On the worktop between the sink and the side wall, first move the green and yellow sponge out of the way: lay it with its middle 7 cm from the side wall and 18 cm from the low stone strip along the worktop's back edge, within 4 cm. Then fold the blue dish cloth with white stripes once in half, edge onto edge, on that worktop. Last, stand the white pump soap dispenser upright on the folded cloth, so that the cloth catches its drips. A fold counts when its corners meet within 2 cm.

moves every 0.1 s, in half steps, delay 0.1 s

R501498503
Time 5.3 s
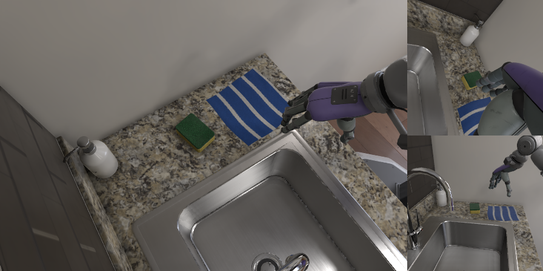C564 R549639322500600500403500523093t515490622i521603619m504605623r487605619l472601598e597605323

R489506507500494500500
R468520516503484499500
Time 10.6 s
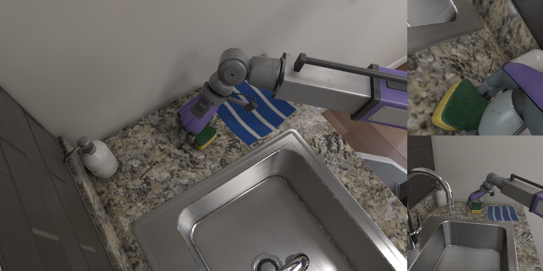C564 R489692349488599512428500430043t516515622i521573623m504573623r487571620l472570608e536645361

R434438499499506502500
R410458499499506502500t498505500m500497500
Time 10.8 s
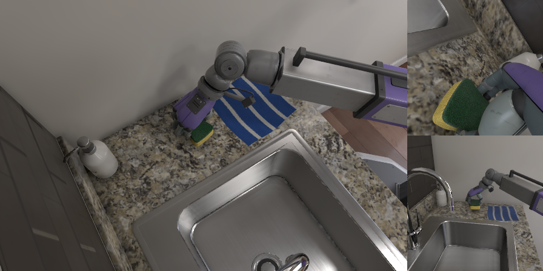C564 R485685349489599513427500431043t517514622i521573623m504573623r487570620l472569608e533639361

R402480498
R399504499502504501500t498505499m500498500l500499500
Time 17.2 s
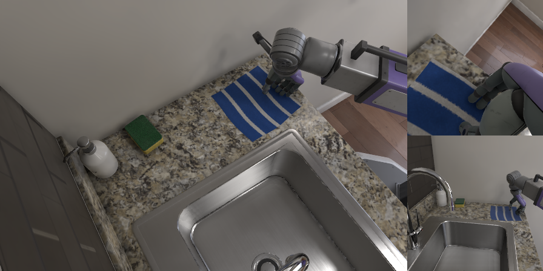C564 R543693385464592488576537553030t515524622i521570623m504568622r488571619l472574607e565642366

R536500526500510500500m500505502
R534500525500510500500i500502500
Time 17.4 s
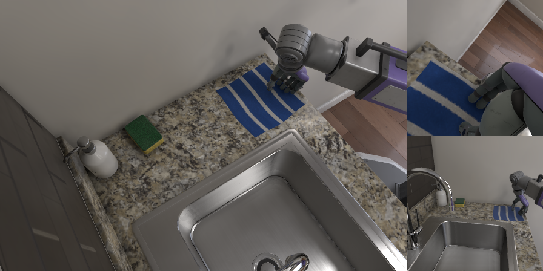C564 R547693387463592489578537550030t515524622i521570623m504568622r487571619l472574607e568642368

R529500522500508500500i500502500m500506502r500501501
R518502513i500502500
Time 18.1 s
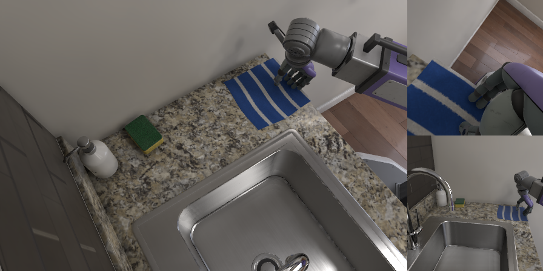C564 R552693391463592490580537546031t515524622i521571623m504570622r487571620l472574607e573642371

R503474502t500499500r500501500
R517472510497498501500i500499500m500502500
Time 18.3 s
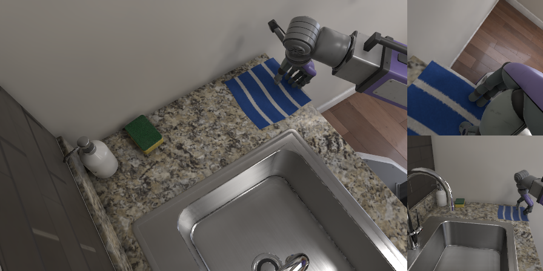C564 R552691391463592490580537546034t515524622i521572623m504575624r487572620l472574607e573641372

R532478521494496503500i500500501m500497499r500501500
R542492527489494503500i500500501
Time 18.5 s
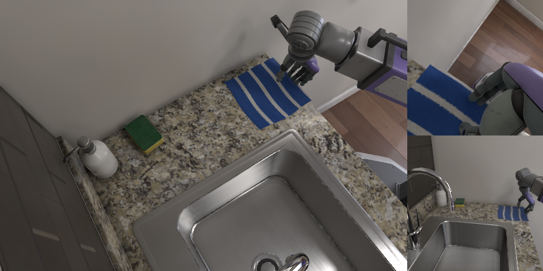C564 R554688392463592489580538547035t515524622i521572623m504576624r487572620l472574607e574638372

R542510527485492503500i500501500m500497499
R530528520486492504500i500500499
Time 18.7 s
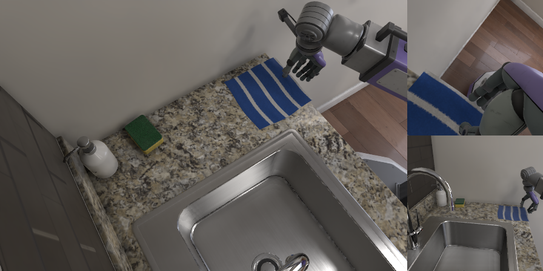C564 R558688395462591484578541547034t515524622i521572624m504573623r487573620l472574607e578637376

R513542510492494502500
R503544502496498500500
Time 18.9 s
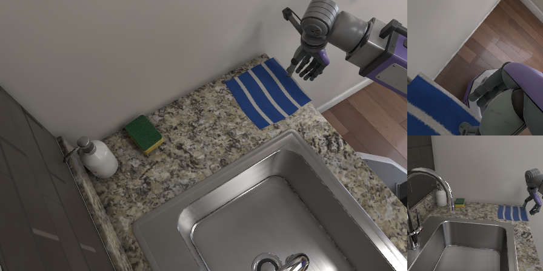C564 R561692396461589478576545547034t515524622i521572623m504573623r487573620l472574607e582639380

R500536500497500501500t500501500i500498500m500499500r500498500l500498500
R498520499t501502500i500499500
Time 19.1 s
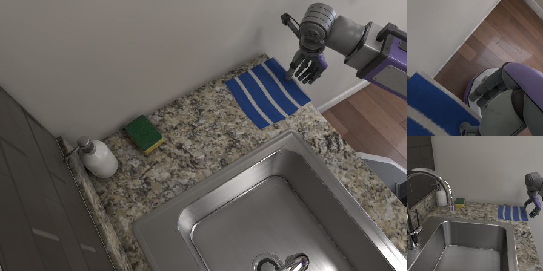C564 R561697396461589477576545547034t515524622i521572623m504572623r487573620l472574607e583643381

R497504498t501507499i500497500m500498500r500495500l500496500
R497496498t500502500i500499500m500498500r500497500
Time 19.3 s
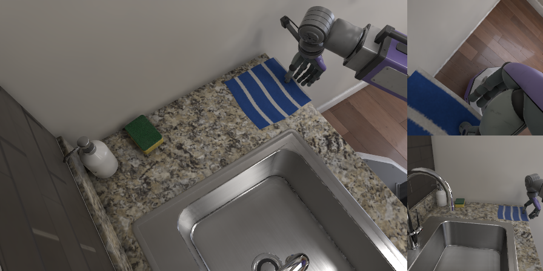C564 R560698396461589476576546546032t515524622i521571623m504572623r487571620l472572607e583645381

R497496498t500503500i500496500m500496500r500496500l500496500
R497498498t500503501i500496500m500496500r500497500
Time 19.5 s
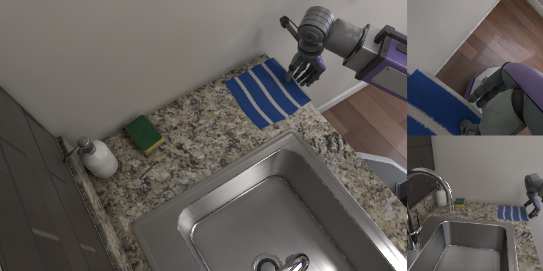C564 R560698396461589476576546546028t515527621i521570623m504570623r487568620l472570608e583645381

R497496498i500496500m500496500r500496500l500496500
R498494499t500503500i500496500m500496500r500496500
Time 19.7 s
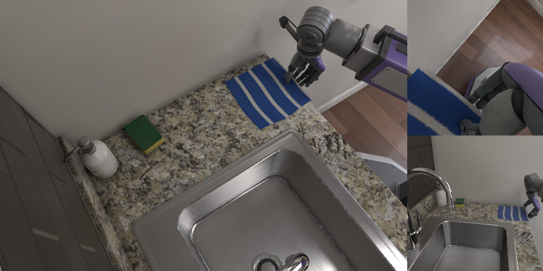C564 R560697396461589476576546546024t515528622i521567623m504567623r487566620l472568608e582645381

R498494499t500504500i500496500m500496500r500496500l501496500
R500494500t500505500i500496500m500496500r500496500l501496500
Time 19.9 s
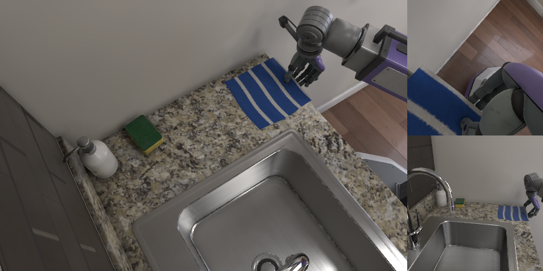C564 R559697395461589476576546546020t515530622i521565623m504565623r487564620l472566608e582644381

R502494501i500495499m500496500r500496500l500496500
R502492501t500504500i500496499m500496500r500496500l500496500
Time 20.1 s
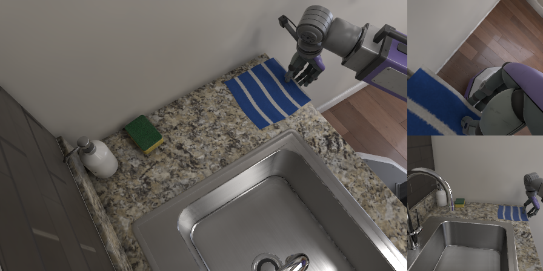C564 R559696395461589476576545546014t515533622i521562623m504563623r487561620l473563608e582644380

R502492501t500504500m500496500r500496500
R502492501t500504500m500495500r500494500l500497500
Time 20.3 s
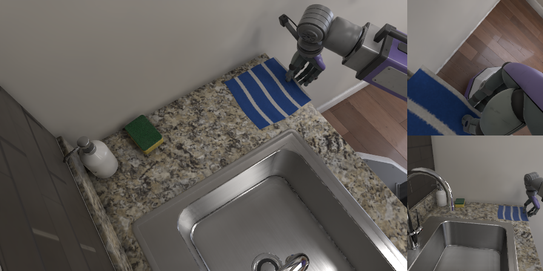C564 R559696395461589476576546546010t515535622i521559622m504560623r487559620l472561608e582643380

R502494501t500504500i500501500m500495500r500494500l500497500
Rt500505500m500495500r500494500l500497500
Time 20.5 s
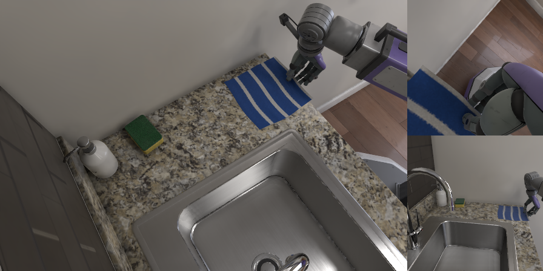C564 R559695396461589476576546546006t515537622i521559622m504557623r487556620l472559608e582643381

Rt500505500m500495500r500494500l500497500
R501498498t500505500m500495500r500495500l500496499
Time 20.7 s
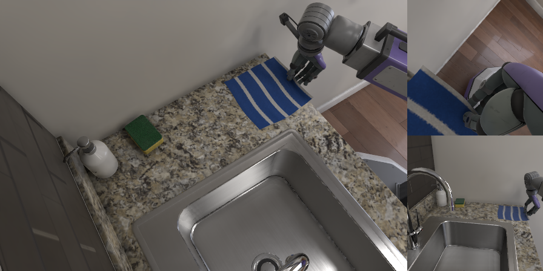C564 R559695396461589476576546546002t515540622i521560622m504554623r487552620l472558608e582643381

Rt500505500i500506501m500495500l500495499
R502498501t500505500m500495500l500496499
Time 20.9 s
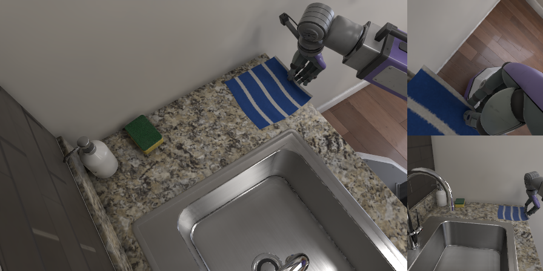C564 R559695395461589476576546546000t515542623i521560622m504552623r487549620l472555607e582643380

Rt500506499m500495499l500500501
Rt500508496i500497500m500496498r500504500
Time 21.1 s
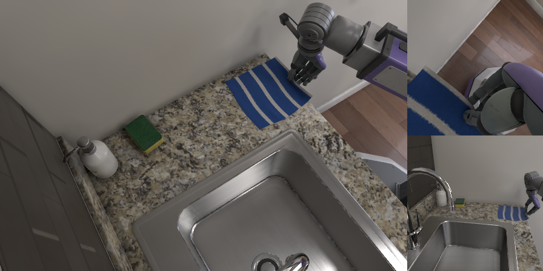C564 R559695395461589476576546546001t516542623i521565623m504552624r487548620l472552607e582642380

Rt501515493i500492499m500494497r500503500l500501500
Rt502519490i500489498m501492496
